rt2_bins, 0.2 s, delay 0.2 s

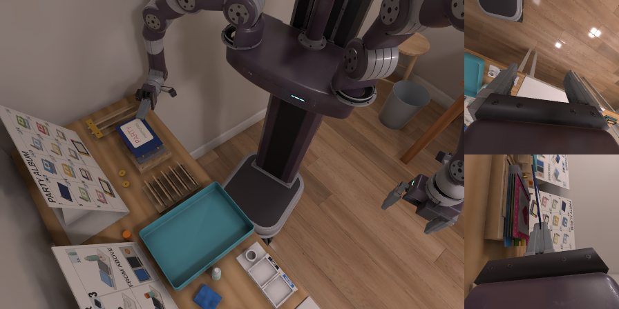R 349 -419 894, 91 42 -7, 1 13 99, 2. L 302 452 1110, 0 0 -100, 0 100 0, 94. Base. Camera 784 231 1765, -48 -27 -83, -56 82 6

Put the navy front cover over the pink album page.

0 128 128 127 128 128 128 255 128 128 128 128 128 128 0 128 128 128
